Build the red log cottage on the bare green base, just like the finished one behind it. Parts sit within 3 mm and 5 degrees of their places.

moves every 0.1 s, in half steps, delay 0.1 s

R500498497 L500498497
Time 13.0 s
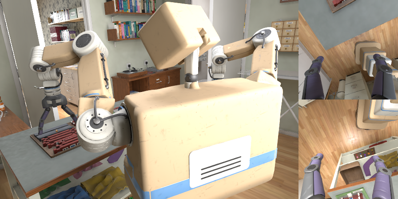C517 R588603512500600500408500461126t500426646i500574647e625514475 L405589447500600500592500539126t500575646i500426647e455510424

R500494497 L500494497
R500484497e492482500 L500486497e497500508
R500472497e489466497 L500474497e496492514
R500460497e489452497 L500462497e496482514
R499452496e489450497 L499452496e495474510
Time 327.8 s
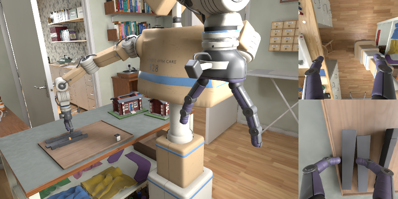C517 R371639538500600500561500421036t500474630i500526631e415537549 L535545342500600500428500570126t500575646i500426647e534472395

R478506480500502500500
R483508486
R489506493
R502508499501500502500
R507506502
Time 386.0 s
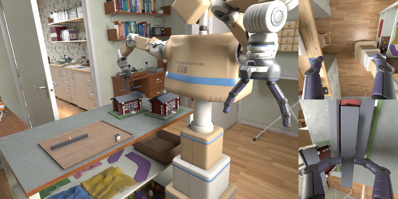C517 R458601650523593470444537574028t500477630i500521631e476509622 L570555377500600500428500570126t500575646i500426647e570481430

Re499512496 L504526502e498528501
R503498500e499510496 L504518502e498520501
Re499508498
R504498499
hold
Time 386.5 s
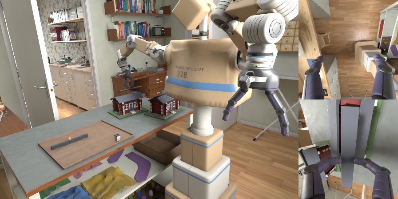C517 R458601650523593470444537574028t500477630i500521631e477511621 L570560377500600500428500570126t500575646i500426647e570487430

L504500499
hold
hold
R500498497
R494500492
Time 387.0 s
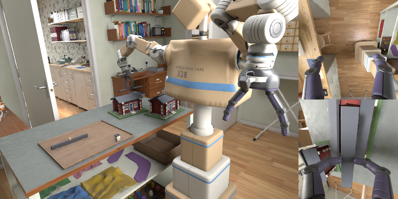C517 R458601650523593470444538574028t500477630i500521631e477511621 L570560377500600500428500570126t500575646i500426647e570487430

R483502483
R474506472
R469508466e478518490
R466508466
R465508464498500501500
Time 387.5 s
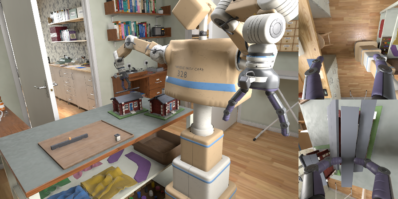C517 R452603644523593470444537574028t500477630i500521631e474512620 L570560377500600500428500570126t500575646i500426647e570487430

R466508466
R474506472
R485502482
R494500492
R500498497
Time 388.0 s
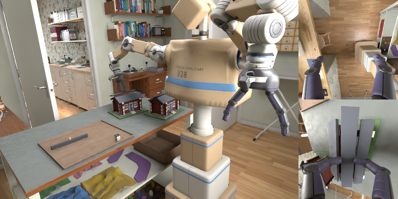C517 R444606637523593470444538574028t500477630i500521631e470515617 L570560377500600500428500570126t500575646i500426647e569487430

hold
hold
R503496500
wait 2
R508498504
R514500507
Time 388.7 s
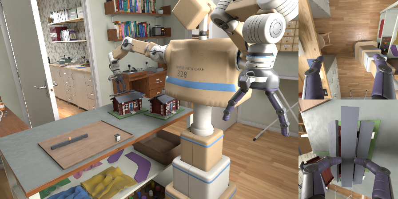C517 R444606637523593470444538574028t500477630i500521631e469515617 L570560377500600500428500570126t500575646i500426647e570487430

R519502510
R520506512502500499500
R515512508
R508514504
R506510500
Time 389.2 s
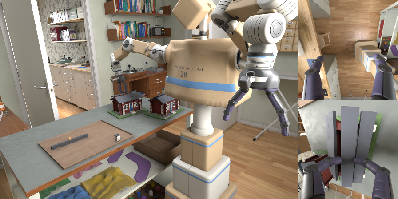C517 R447608639523593470444538574028t500477630i500521631e471516618 L570560377500600500428500570126t500575646i500426647e570487430

R504506499
hold
R503498500
hold
hold
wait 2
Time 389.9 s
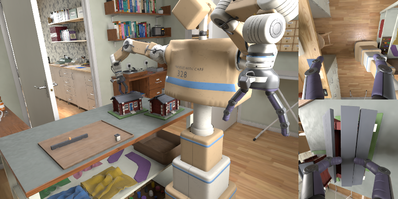C517 R447610639523593470444538574028t500477630i500521631e470518618 L570560377500600500428500570126t500575646i500426647e570487430

R503498500
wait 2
Rt500507497i500489495
Rt500503499i500496499
Rt500499500i500501500
Rt500496500i500503500
Rt500495500i500505500
Rt500497500i500505500
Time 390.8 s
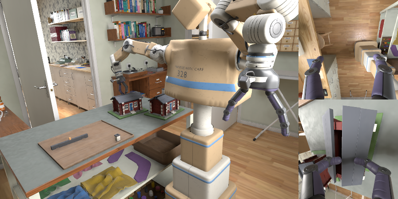C517 R447610639523593470444538574031t500475630i500522631e470518618 L570560377500600500428500570126t500575646i500426647e569487430

hold
hold
Rt500501500
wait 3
R504494499 L503494500
R504482499e497500500 L503482500e501484502
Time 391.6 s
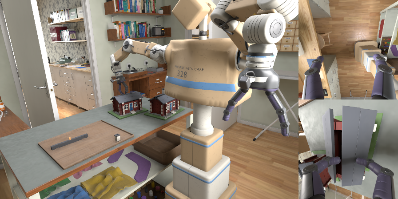C517 R447610639523593470444538574036t500474630i500526631e470518618 L570560377500600500428500570126t500575646i500426647e570487430

R503464500e493490498 L503464500e501468502
R502450499e490480495 L503450500e501456502
R504444499e490474495 L506446500e503454500
R504448499500500500500e490474495 L504450499e503454500
R504454499e490474495 L503454500e500456500
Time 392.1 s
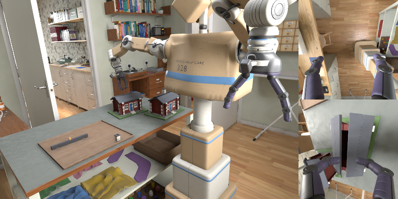C517 R447599639523593470444537574036t500474630i500526631e469513618 L570549377500600500428500570126t500575646i500426647e570478430

R504456499e490474495 L503456500e498456501
R504458499e489478493 L503458500e496458501
R504468499e488488492 L503470500e493466501
Re489504491
hold
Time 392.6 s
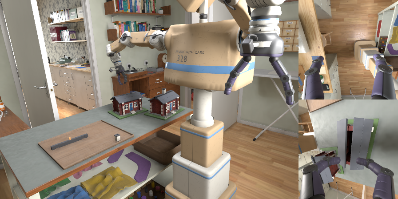C517 R447590639523593470444537574036t500474630i500526631e467507617 L570540377500600500428500570126t500575646i500426647e570467430

hold
hold
hold
B501500500
B506500500
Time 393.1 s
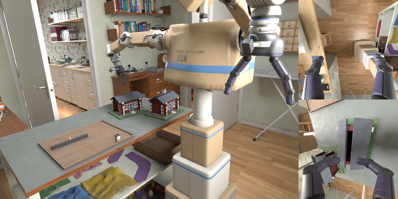C517 R447590639523593470444538574036t500474630i500526631e467507616 L570540377500600500428500570126t500575646i500426647e570467430

B516500500
B527500500
B535500500
B539501500
B539501500
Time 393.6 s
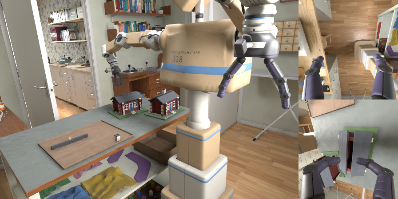C517 R439590631523593470444538574036t500474630i500526631e460507609 L562540369500600500428500570126t500575646i500426647e563467423

B537501500
B530500500
B521500500
B510500500
hold
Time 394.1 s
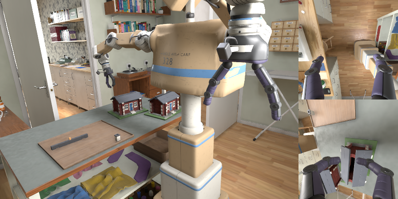C517 R428590619523593471444537574036t500474630i500526631e448507597 L550540357501600500428500570126t500575646i500426647e551467411

hold
hold
hold
hold
hold
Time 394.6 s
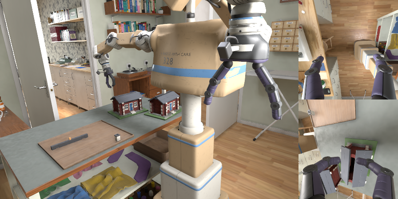C517 R428590619523593470444538574036t500474630i500526631e448507596 L551540357500600500428500570126t500575646i500426647e551467410

hold
hold
R501504502504500505500t500510500i500489499
R497512503509500508500t500502500i500497499e519492516
R492522506517500511500t500504499i500493497e540482535
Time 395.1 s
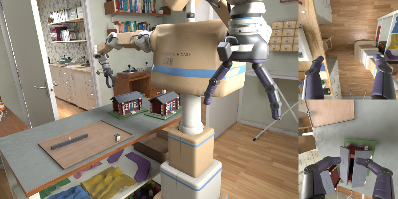C517 R427591620521594472443535575027t500478630i500522631e448507596 L551540357500600500428500570126t500575646i500426647e551467410

R489532509524500516500t500501500i500495500
R485536510526500522500t500507500i500496501
R479542512528502524500t500502500i500496501
R479546512528502521500t500503500 L503500500
R485536507521500516500t500498500i500499500
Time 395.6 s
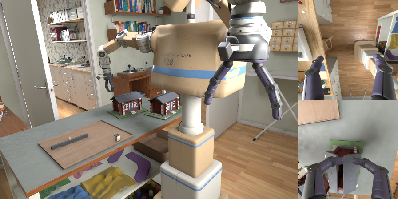C517 R423601623506600493441509580018t500482630i500516631e462505607 L551540357500600500428500570126t500575646i500426647e551468410

R494518502511500509500t500503498i500494497
R501504502t500502500i500499500
R504498502t500503499i500495498
Rt500501501i500502501
Ri500502501
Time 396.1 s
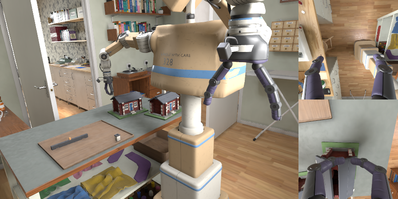C517 R421606624500600500440500580011t500485629i500512629e465506608 L551540357500600500428500570126t500575646i500426647e551468410

hold
Ri500501501
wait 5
R506504498
R509512498
R510518497
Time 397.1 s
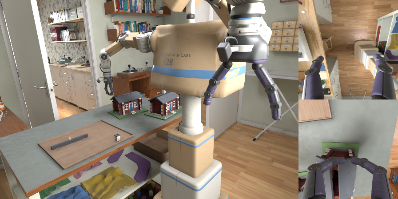C517 R421607624500600500440500580013t500485630i500514631e465506609 L551540357500600500428500570126t500575646i500426647e551468410

R509520498
R506522500
R506518500
R507510502e500516500
R510502505e503510503
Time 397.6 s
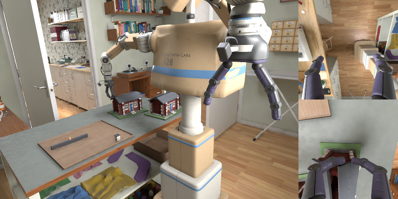C517 R422612623500600500440500580013t500485630i500514631e465509608 L551540357500600500428500570126t500575646i500426647e551468410

R510498505
R508498504
hold
R506496500
R504496499
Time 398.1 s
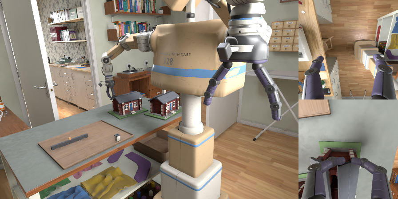C517 R423613624500600500440500580013t500485630i500514631e466510609 L551540357500600500428500570126t500575646i500426647e551467410

R500496497
R491494492
R486488486
R480480483
R478476480
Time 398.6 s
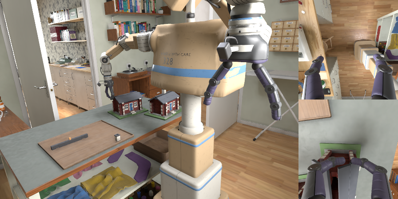C517 R421612622500600500440500580013t500485630i500514631e464510608 L551540357500600500428500570126t500575646i500426647e551467410

R481478484
R487482488
R494488492
hold
hold
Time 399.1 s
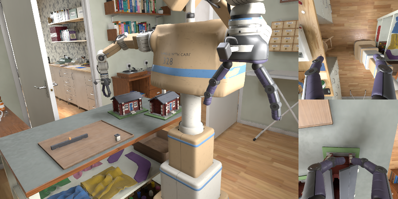C517 R417608619500600500440500580013t500485630i500514631e462509607 L551540357500600500428500570126t500575646i500426647e551467410

hold
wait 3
R501498492500492500500t500499500i500501500
R497502481500482500500
R491506461500464500500
R485510439500446500500
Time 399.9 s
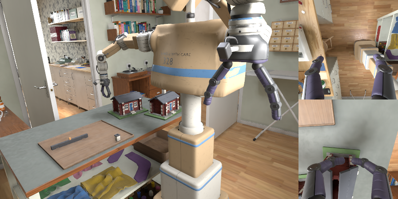C517 R416609617500600500433500575015t500484630i500515631e461509606 L551540357500600500428500570126t500575646i500426647e551467410

R481514425500432500500
R479516419501426502500
R479516416498426501500
R480516417498426501500
R479516419500426500500
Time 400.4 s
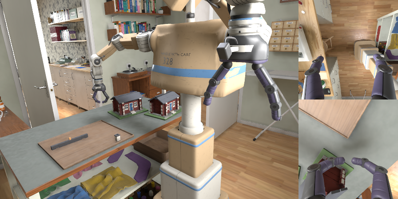C517 R410613596500600500402500521015t500484630i500515631e454509602 L551540357500600500428500570126t500575646i500426647e551467410

R479516419500426500500
R477516417500424500500
R479516419500426500500
R477516417498426501500
R479516419498426501500
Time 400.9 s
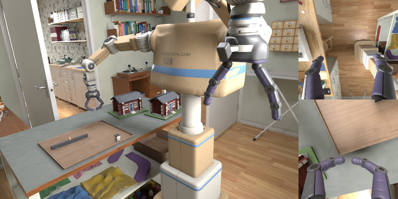C517 R403619575500600500411500455015t500484630i500515631e444513592 L551540357500600500428500570126t500575646i500426647e551467410

R480516417500426500500
R479516419500428500500e460518434
R479516419500426500500e461518429
R476514418498424501500e464518426
R479516416498424501500e468518422
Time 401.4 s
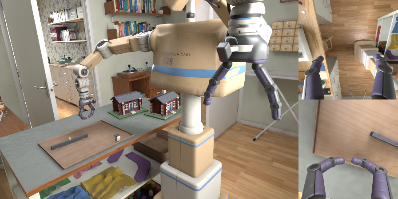C517 R397624553501600500459500409015t500484630i500515631e434518577 L551540357500600500428500570126t500575646i500426647e551467410

R479516419500426503500
R480516417501424502500
R479516419501424502500
R479516416500424500500
R479516419500426500500
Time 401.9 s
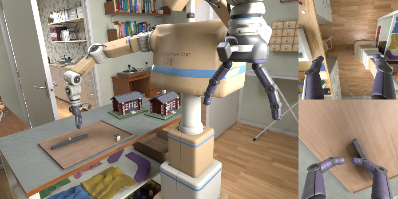C517 R390629532500600500526500403015t500484630i500515631e427523556 L551540357500600500428500570126t500575646i500426647e551467410

R480516430498436501500
R486518443498448501500
R496514467500468503500
R500508484500484503500
hold
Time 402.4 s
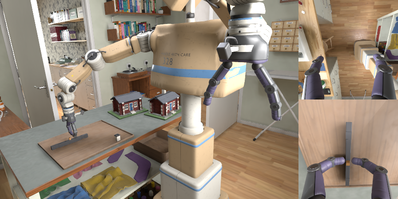C517 R386634517500600500566500425015t500484630i500515631e429530535 L551540357500600500428500570126t500575646i500426647e551467411

R503498500
hold
hold
hold
hold
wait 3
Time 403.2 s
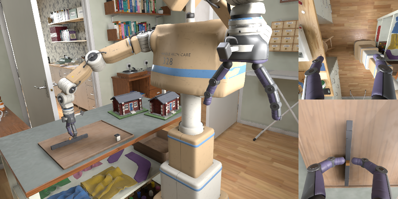C517 R386635516500600500567500426015t500484630i500515631e429531534 L551540357500600500428500570126t500575646i500426647e551467411

R507494502
hold
R505494503
hold
hold
hold
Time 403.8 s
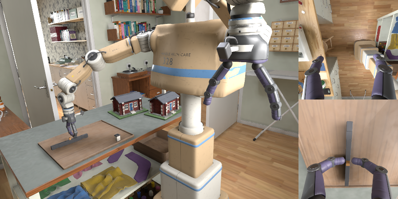C517 R386635517500600500567500425015t500484630i500515631e429530534 L551540357500600500428500570126t500575646i500426647e551467411

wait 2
R504498499
R502502499
R502512499
R503516500500502500500
R506514500
R506508500
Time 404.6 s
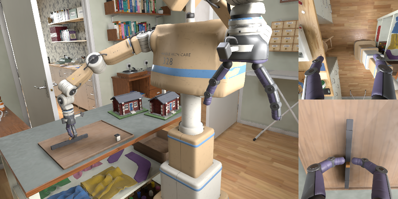C517 R385638516500600500566500425015t500484630i500515631e431534531 L551540357500600500428500570126t500575646i500426647e551467411

hold
hold
hold
Rt500505500i500495500
hold
Rt500505500i500495500
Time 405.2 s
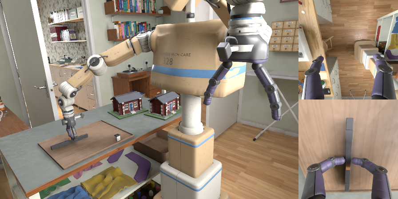C517 R385639516500600500566500425013t500485630i500515631e432536530 L551540357500600500428500570126t500575646i500426647e551467411

Rt500499500i500499499
Rt500502498i500494496
hold
Ri500495498
Rt500503499i500494498
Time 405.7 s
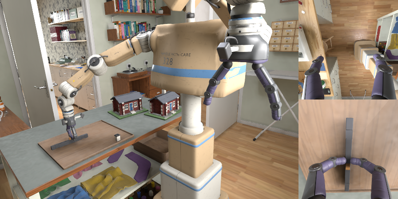C517 R385639516500600500566500425009t500487630i500512630e432536530 L551540357500600500428500570126t500575646i500426647e551467411

Rt500504498i500494497
R504496502i500493497
Rt500505497i500492496
hold
Rt500506497i500490495
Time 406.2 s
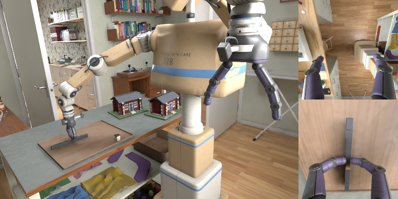C517 R385639516500600500566500425009t500487630i500512630e432536530 L551540357500600500428500570126t500575646i500426647e551467411

hold
Rt500507496i500489494
hold
Rt500508495i500487493
hold
Rt500509495i500486492
hold
hold
R506494500
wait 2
R505492503
R507490502
R506488500
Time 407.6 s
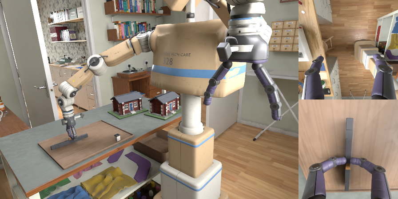C517 R385639516500600500566500425008t500487630i500512630e431536530 L551540357500600500428500570126t500575646i500426647e551467411

R504486502
R504482502
R506484500
R506488500
hold
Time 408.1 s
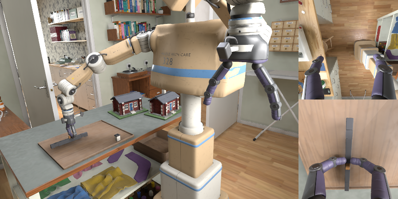C517 R385636516500600500566500425008t500487630i500512630e430533532 L551540357500600500428500570126t500575646i500426647e551467411

hold
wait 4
R507490502
R509484508
R517474523
R528466539
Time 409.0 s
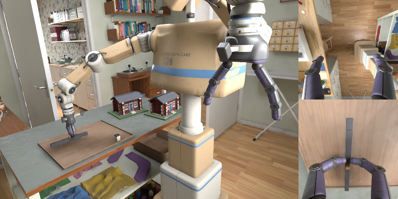C517 R385635517500600500566500425008t500487630i500512630e429531534 L551540357500600500428500570126t500575646i500426647e551467411

R536464556
R544466568502502499500
R548466572
R546466571
R548468572
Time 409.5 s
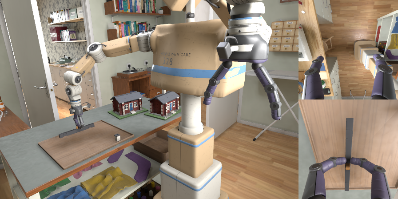C517 R394627531500600501565501424008t500487630i500512630e427520557 L551540357500600500428500570126t500575646i500426647e551467411

R548468575499502498500
R545468572
R546468574500502500500
R546468571
R546468574
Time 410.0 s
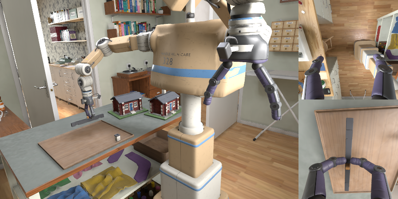C517 R405620550500600500564500424008t500487630i500512630e435514580 L551540357500600500428500570126t500575646i500426647e551467410

R545468572
R545468572502502499500
R545468572t500510493i500487493
R546468574500502500500
R546468574e569498551
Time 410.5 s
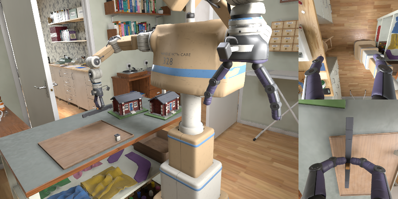C517 R417612569500600500564500423008t500487630i500512631e451512599 L551540357500600500428500570126t500575646i500426647e551467410

R546470574499502498500e569498544
R546472574e566494538
R545474572500502500500e564488532
R544476570t500508495i500485491e563488528
R540478563e552478519
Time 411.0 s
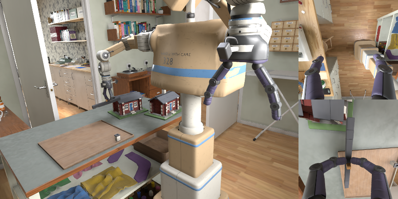C517 R428605589500600499563500422008t500488629i500513632e470510611 L551540357500600500428500570126t500575646i500426647e551467410

R530486545502502499500e529476510
R519490526e515482506
R508494509e504490502
hold
hold
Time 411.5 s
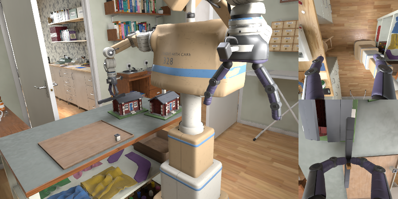C517 R434602599500600500562500421008t500488629i500513632e478506614 L551540357500600500428500570126t500575646i500426647e551467410

hold
hold
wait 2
R502498499
hold
Ri500484490
